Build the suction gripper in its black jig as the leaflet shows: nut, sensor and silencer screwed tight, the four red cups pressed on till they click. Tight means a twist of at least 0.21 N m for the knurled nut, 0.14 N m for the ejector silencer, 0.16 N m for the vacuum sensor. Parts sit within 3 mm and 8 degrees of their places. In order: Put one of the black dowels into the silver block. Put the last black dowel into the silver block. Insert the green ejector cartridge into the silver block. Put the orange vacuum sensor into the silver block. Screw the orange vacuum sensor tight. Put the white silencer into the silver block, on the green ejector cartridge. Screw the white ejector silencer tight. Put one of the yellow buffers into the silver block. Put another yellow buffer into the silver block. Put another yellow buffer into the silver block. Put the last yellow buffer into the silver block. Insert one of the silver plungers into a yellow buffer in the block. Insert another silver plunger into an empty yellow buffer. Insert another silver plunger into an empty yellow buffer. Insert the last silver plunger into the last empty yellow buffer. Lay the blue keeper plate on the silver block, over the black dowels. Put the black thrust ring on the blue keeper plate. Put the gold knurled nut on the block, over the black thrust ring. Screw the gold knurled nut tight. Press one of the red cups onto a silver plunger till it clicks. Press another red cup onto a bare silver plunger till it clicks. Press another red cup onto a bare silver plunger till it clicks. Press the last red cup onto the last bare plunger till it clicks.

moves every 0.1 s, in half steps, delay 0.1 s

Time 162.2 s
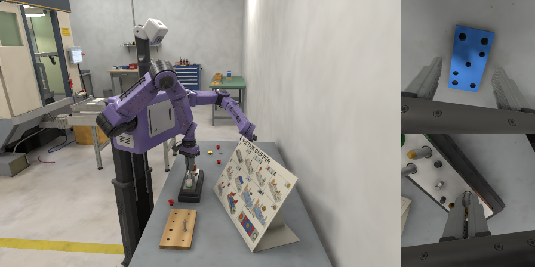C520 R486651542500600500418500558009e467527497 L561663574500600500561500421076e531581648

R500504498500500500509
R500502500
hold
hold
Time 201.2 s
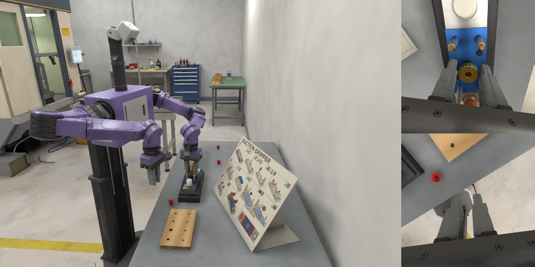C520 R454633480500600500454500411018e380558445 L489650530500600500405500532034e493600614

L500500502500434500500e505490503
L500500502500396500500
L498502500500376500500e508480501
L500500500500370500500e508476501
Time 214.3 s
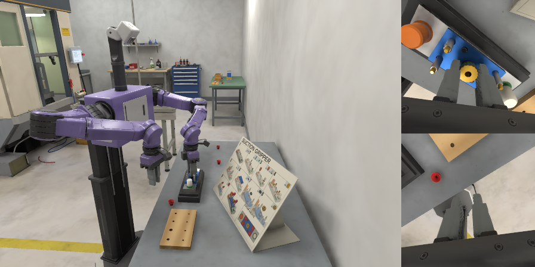C520 R454633480500600500454500411018e380558445 L489651530500600500518500402026e496588614

L500500500500630500500e494528503
L500500500500630500500e492532503
L500500500500630502500
L500500500500630502500e492528501
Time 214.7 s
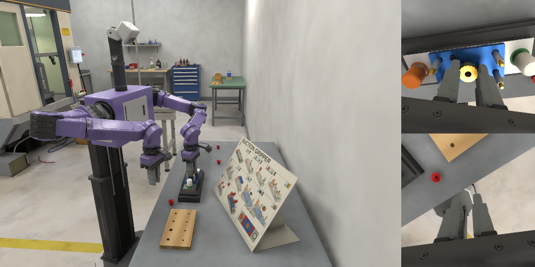C520 R454632480500600500454500411018e380558445 L489651530500600500442500418026e495593614

L500500500500630502500
L500500500498630500500e490530503
L500500500498630500500
L500500500498632502500e490528501
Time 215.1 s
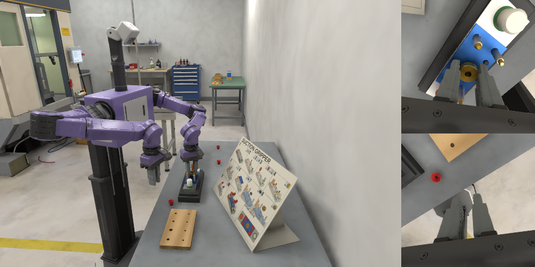C520 R454632480500600500454500411018e380558445 L489651530500600500401500485026e494598614

L500500500498608502500
L500500500500564502500
L500500500500524500500
hold
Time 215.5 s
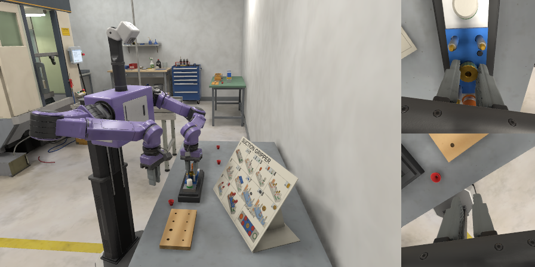C520 R454633480500600500454500411018e380558445 L489651530500600500405500532026e493600614

hold
L500500500500500500510
L500500500500500500508
L500500500500492500500
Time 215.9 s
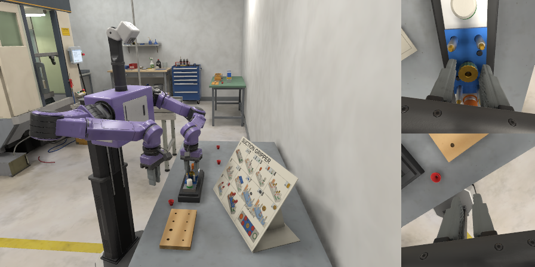C520 R454633480500600500454500411018e380558445 L489651530500600500405500533034e493600614

L500500500500456500500e502494500
L500500500500412500500e504488501
L500500502500382500500
L498500500500372500500e508478501
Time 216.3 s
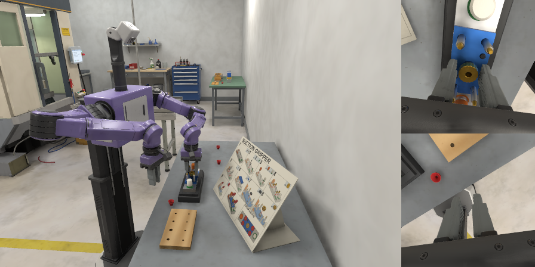C520 R454633480500600500454500411018e380558445 L489651530500600500400500491034e494598614

L500500500500370500500
L498500500500370500500e506480499
L500498500502370500500
L500498500502370500500e506478497
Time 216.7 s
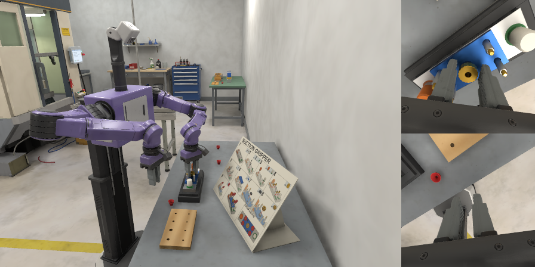C520 R454633480500600500454500411018e380558445 L488651530500600500437500422034e495594614

L500498500500370500500
L500500500500370500500e506478499
L500500500500370500500
L500500502502370500500e504476497
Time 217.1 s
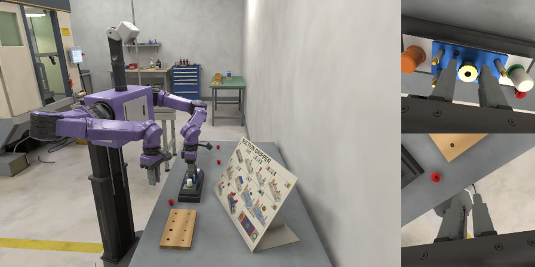C520 R454633480500600500454500411018e380558445 L489651530500600500512500401034e496589614

L500500500500370500500
L500498500500370500500e503474495
L500500500500370500500
L500498500500370500500e503470495
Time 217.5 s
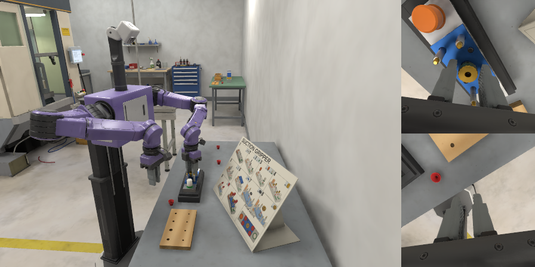C520 R454633480500600500454500411018e380558445 L489651530500600500580500439034e497584613

L500498500500370500500e501474496
L498500500500370500500
L500500502502370500500e499472492
Re500506500 L500500502500370500500
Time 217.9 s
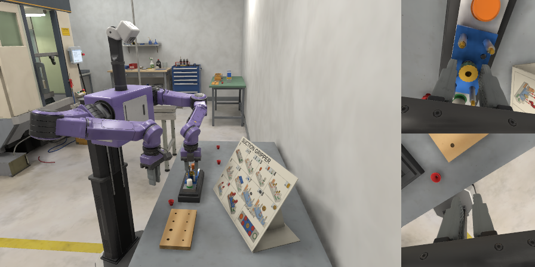C520 R454633480500600500454500411018e380557445 L488651530500600500599500515034e497578612

L500500500500370502500
L500500500500370500500
L500498500500370500500e496454486
Re500498500 L500498500500370500500e496462488
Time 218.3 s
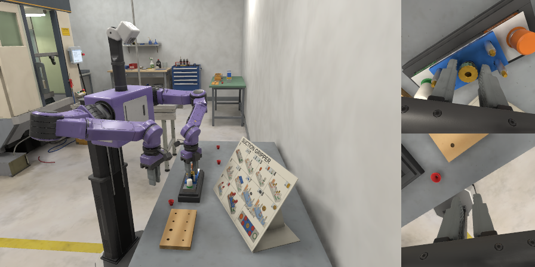C520 R454633480500600500454500411018e380559445 L489651530500600500558500581034e497572610

L500500500500370500500
L500498500500370500500e494466489
L500500502500370500500
L500500500500378500500e492468489
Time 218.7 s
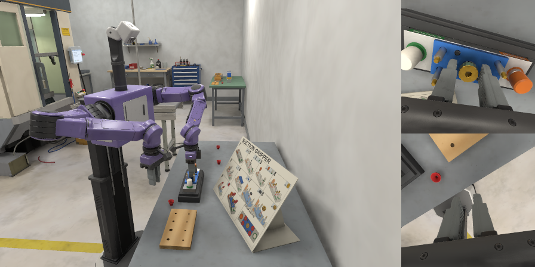C520 R454633480500600500454500411018e380558445 L489651530500600500482500598034e496566608

L500498500500416500500
L500500500500458500500
hold
L500500500500498500481
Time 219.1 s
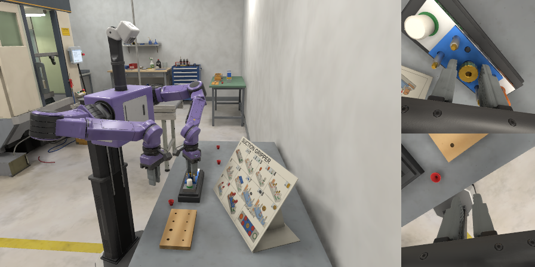C520 R454633480500600500454500411018e380558445 L489651530500600500447500585034e495563607

hold
hold
hold
L500500500500508500500
L500500500498546500500e505516507
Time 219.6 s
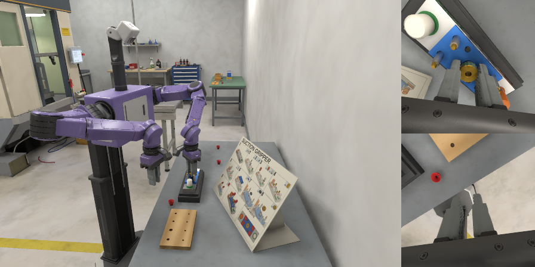C520 R454633480500600500454500411018e380558445 L489651530500600500447500585025e495563607

L500500500498588500500e508528513
L500500500498618500500e511540517
L500500500498628500500
L500500500498630502500e506536513
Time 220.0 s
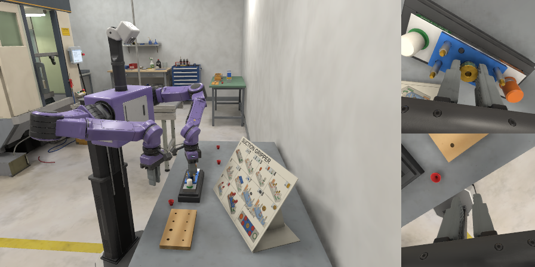C520 R454633480500600500454500411018e380558445 L489651530500600500496500600025e497568609

Re498502500 L498500500500630502500e506538511
L498500500500630502500
L498500500498630500500e504538512
L500500500498630500500
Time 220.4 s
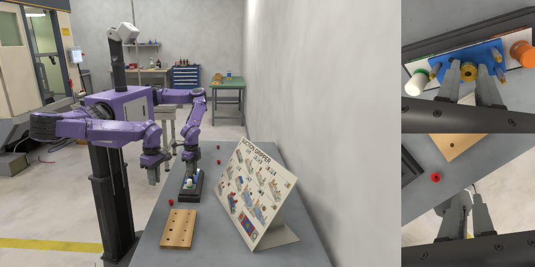C520 R454632480500600500454500411018e380558445 L489651530500600500569500572025e497574611

L500500500498630502500e502538512
L500500502500630502500e500538510
L500500502500630502500
L500500502500630502500e499532506
